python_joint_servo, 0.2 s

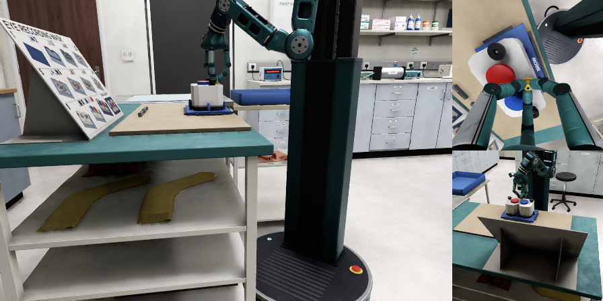R joints 63 -2 131 -23 -94 -153, 178 -291 993, -2 0 -100, 17 99 0, 8, tips 0 -12 151, 11 7 152, -10 6 151. Torso joints 797. Base. Camera 1046 402 1014, -77 -58 -26, -60 80 -1
arm.servo_j([1.097, -0.039, 2.280, -0.409, -1.647, -2.663])
arm.gripper.move(0.008)
arm.move_thumb(0.000, -0.012, 0.151)
arm.move_index(0.011, 0.007, 0.152)
arm.move_middle(-0.010, 0.006, 0.151)
torso.move(0.797)
base.move(0.000, 0.000, 0.000)

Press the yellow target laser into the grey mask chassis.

arm.servo_j([1.096, -0.048, 2.268, -0.409, -1.626, -2.654])
arm.gripper.move(0.000)
arm.move_thumb(0.000, 0.002, 0.143)
arm.move_index(-0.007, -0.005, 0.139)
arm.move_middle(0.006, -0.004, 0.139)
